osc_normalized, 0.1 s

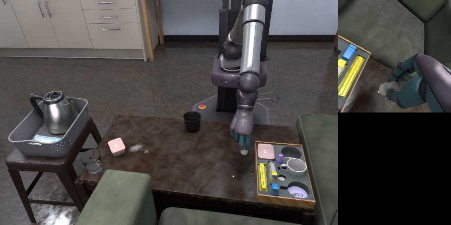R 636 65 160, 1 1 -100, 99 -14 1, 10, tips 15 34 124, 24 60 125, 6 59 125, -10 41 57, -22 41 52. Base. Camera 1445 7 908, -78 -22 -59, -21 97 -9

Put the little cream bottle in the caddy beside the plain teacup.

[0.026, 0.131, 0.034, -0.001, 0.002, 0.067, 1.00, 0.000, 0.000, 0.000, 0.000, 0.000, 0.000, 0.000, 0.000, 0.000, 0.000, 0.000, 0.000, 0.000, 0.000, 0.000, 0.000, 0.000, 0.000]
